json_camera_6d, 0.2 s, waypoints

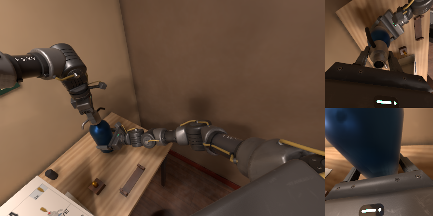R -315 166 772, -93 10 34, 18 -70 69, 96. L -311 36 639, 0 70 71, 38 66 -65, 51. Base. Camera 741, 0 -70 -71
{"right": {"position": [-0.315, 0.166, 0.772], "rotation": [-0.306, -0.710, -0.634, 0.183, -0.697, 0.693], "gripper": 0.096}, "left": {"position": [-0.311, 0.036, 0.639], "rotation": [0.924, -0.273, 0.267, 0.382, 0.659, -0.648], "gripper": 0.051}, "base": [0.000, 0.000, 0.000]}

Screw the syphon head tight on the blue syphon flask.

{"right": {"position": [-0.316, 0.166, 0.771], "rotation": [-0.305, -0.710, -0.635, 0.181, -0.698, 0.693], "gripper": 0.086}, "left": {"position": [-0.310, 0.036, 0.640], "rotation": [0.924, -0.274, 0.267, 0.383, 0.664, -0.642], "gripper": 0.070}, "base": [0.000, 0.000, 0.000]}
